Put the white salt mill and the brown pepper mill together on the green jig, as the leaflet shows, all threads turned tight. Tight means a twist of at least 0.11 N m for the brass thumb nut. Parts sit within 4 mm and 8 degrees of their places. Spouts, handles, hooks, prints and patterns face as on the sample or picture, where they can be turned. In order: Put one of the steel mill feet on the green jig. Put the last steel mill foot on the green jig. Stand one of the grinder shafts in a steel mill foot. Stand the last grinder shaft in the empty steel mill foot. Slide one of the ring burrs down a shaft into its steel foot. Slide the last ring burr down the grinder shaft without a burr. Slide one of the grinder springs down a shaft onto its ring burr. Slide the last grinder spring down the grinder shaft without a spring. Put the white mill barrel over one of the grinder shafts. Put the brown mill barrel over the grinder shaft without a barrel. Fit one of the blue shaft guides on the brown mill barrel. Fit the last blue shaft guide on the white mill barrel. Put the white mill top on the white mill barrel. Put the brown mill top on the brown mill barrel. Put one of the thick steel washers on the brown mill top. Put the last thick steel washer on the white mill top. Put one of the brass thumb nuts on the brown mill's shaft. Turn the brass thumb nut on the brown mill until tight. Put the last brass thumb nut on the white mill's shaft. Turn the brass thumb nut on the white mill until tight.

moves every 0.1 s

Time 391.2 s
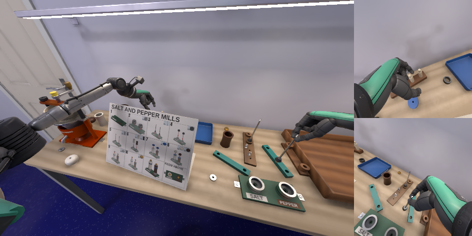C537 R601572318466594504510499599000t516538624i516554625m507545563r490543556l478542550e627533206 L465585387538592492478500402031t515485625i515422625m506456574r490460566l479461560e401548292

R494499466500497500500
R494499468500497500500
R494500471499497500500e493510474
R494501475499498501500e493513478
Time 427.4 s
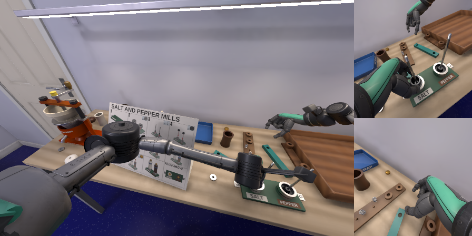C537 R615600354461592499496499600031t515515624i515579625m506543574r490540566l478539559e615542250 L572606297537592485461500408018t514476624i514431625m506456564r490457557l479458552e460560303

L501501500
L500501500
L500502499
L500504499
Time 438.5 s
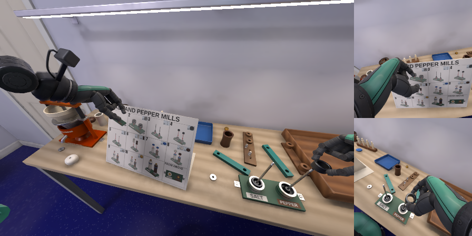C537 R599573292460592502505500600017t516525624i516568625m506545563r490543556l478542550e621542183 L451554328547588498495500400014t515474624i515433626m506457574r490460566l478461560e373527240

R489517501
R494522501
R498527500
R500532499
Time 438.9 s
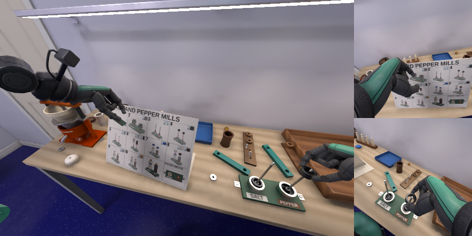C537 R597583292460592502505500600017t516525624i516568625m506545563r490543556l478542550e621541183 L451554328547588498495500400014t515474624i515433626m506457574r490460566l478461560e373527240

R501539499e500501501
R500541499e500503503
R500541499
R500532500
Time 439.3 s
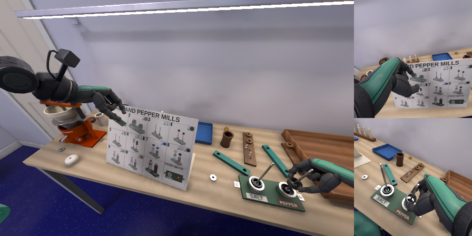C537 R597601292460592502505500600017t516525624i516568625m506545563r490543556l478542550e621542184 L451555328547588498495500400014t515474624i515433626m506457574r490460566l478461560e373528240

R500526499
R500513500
hold
hold
hold
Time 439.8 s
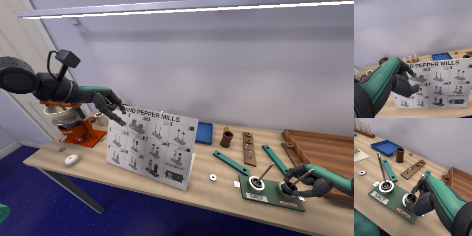C537 R597606292460592502505500600017t516525624i516568625m506545563r490543556l478542550e622541186 L451555328547588498495500400014t515474624i515433626m506457574r490460566l478461560e373527240

hold
hold
Rt502515497i501485496
R500500500
R500501500
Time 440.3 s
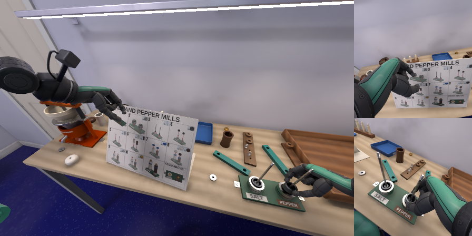C537 R597606292460592502505500600017t516525624i515568625m506545563r490543556l478542550e622541186 L451555328547588498495500400014t515474624i515433626m506457574r490460566l478461560e373527240

R500501501
R500501501
R500501501
R500502500
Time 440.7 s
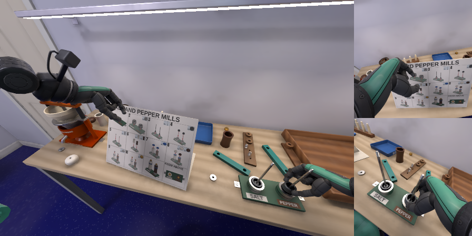C537 R597606293460592502505500600017t516525624i515568625m506545563r490543556l478542550e622541186 L451555328547588498495500400014t515474624i515433626m506457574r490460566l478461560e373527240

hold
R499502500
R499504500
R500505500
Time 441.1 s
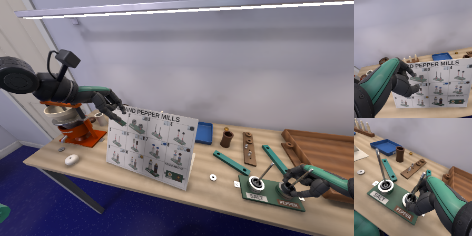C537 R597608293460592502505500600017t516525624i515568625m506545563r490543556l478542550e623541187 L451555328547588498495500400014t515474624i515433626m506457574r490460566l478461560e373527240

R500500500
hold
hold
hold
Rt500516496
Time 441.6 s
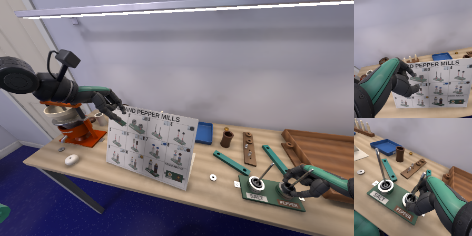C537 R597608293460592502505500600017t517525624i515568625m506545563r490543556l478542550e623541187 L451555328547588498495500400014t515474624i515433626m506457574r490460566l478461560e373527240

hold
Rt500515496i503486496
Rt500507499i501493499
Rt501500500i499500500
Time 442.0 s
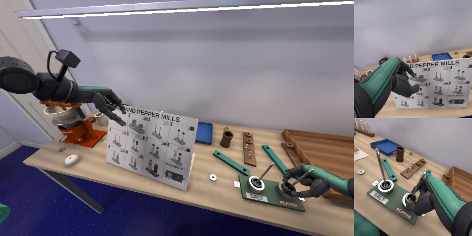C537 R597608293460592502505500600017t516525624i515568625m506545563r490543556l478542550e623541187 L451555328547588498495500400014t515474624i515433626m506457574r490460566l478461560e373527240

Rt501499500i500501500
Rt501498500i500501500
Rt500498500i500502500
Rt500497500i500503500
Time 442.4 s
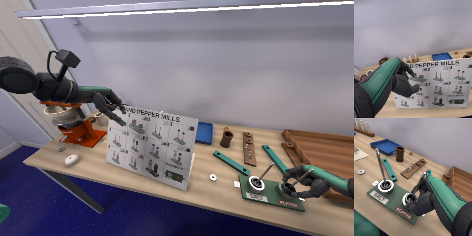C537 R597608293460592502505500600021t516522625i515570625m506545563r490543556l478542550e623541187 L451555328547588498495500400014t515474624i515433626m506457574r490460566l478461560e373527240

Rt499495500i500505500m500499505r500499502l500499501
Rm500499506r500498506l501498505
Ri500503500m500500506r500499504l500498504
Rm500500506r500499507l501499506
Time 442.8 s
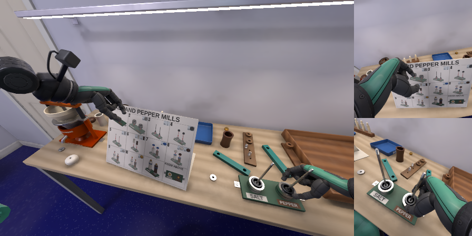C537 R597608293460592502505500600028t516518625i515575625m506544568r490541560l478540554e623541187 L451555328547588498495500400014t515474624i515433626m506457574r490460566l478461560e373527240

Rt499500500m500499505
Rm500499504r500499505l501500504
R507494499r500500502
R517486499500499500500r500500501
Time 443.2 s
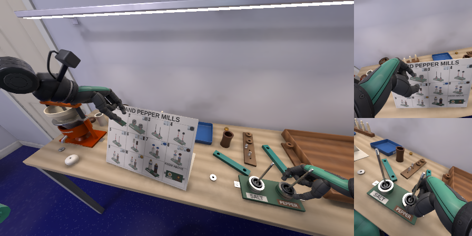C537 R598607293460592502505500600028t515517625i515576625m506543574r490540566l479539559e623541186 L451555328547588498495500400014t515474624i515433626m506457574r490460566l478461560e373527240

R521483507500497500500
R518486518500495500500
R507493533499491501500
R496501545499488502500t500501500i500499500
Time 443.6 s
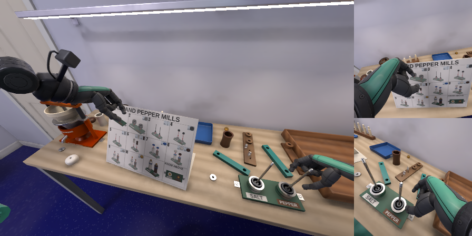C537 R604601300460591499497500600028t515517625i515576625m506543574r490540566l479539559e625539195 L451555328547588498495501400014t515474624i515433626m506457574r490460566l478461560e373528240

R488506551499487502500t500506500i500495500
R486507552499487502500
R486507552500486502500t500506500i500495500
R485507552500486502500t500505500i500495500
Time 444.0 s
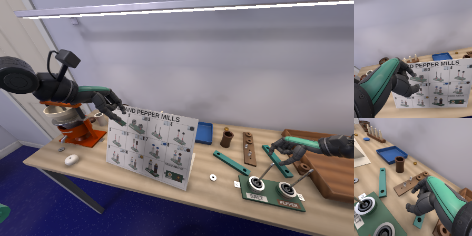C537 R599604322458590489477501597020t515523625i515571625m506543574r490540566l479539559e626533225 L451555328546589498495500400014t515474624i515433626m506457574r490460566l478461560e373527239

R485507553500487501500t500504499
R485506553500487501500t500509498i501490498m500500498r500500498l500500498e472525563
R487506546500488501500t500502499i500497499m500500501r500499500l500500501e467529554
R491507534500491501500t501506499i501494499m500500499r500500499l500500499e467524544
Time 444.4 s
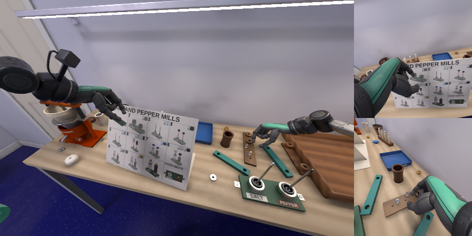C537 R593606341458589481460501592009t515530623i515564625m507543573r490540565l479539558e614542252 L451555328546589498495500400014t515474624i515433626m506457574r490460566l478461560e373527240

R495502520500495501500t500496501i500504501m500500502r500500501l500500501e476513528
R498501507
Ri499504501
hold
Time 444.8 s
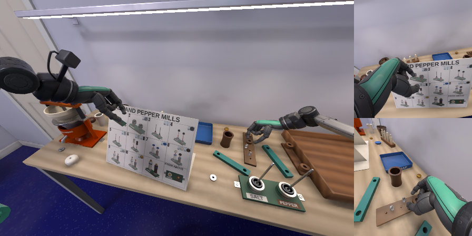C537 R591607348458588478454501589013t515527624i516566625m507543574r490540566l478539559e608545260 L452555328547588498495500400014t515474624i515433626m506457574r490460566l478461560e373527239

hold
hold
R499501499
R493507495501500500500
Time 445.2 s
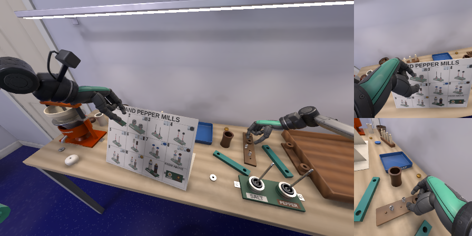C537 R591607348459588478454501589014t515526624i515567626m507543575r490540566l478539559e608545259 L451555328547588498495500400014t515474624i515433626m506457574r490460566l478461560e373527240

R487514491
R488517492
R493516496
R497510499
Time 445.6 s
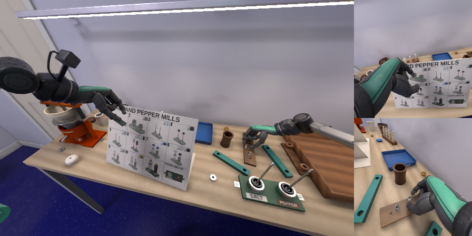C537 R586614345459588479454500589014t515526624i515567626m507543575r490540566l478539559e610548257 L451555328547588498495500400014t515474624i515433626m506457574r490460566l478461560e373528240

hold
Rt499501500
R500502499i500496500
Ri500494500
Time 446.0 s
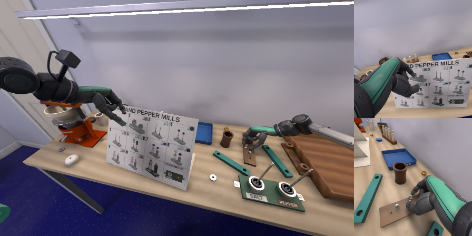C537 R587614345459588479454500589014t516526624i515565626m507543575r490540566l478539559e610548257 L452555328547588498495500400014t515474624i515433626m506457574r490460566l478461560e373527240

hold
R499502500i501494500
Ri501494500
Ri501494500
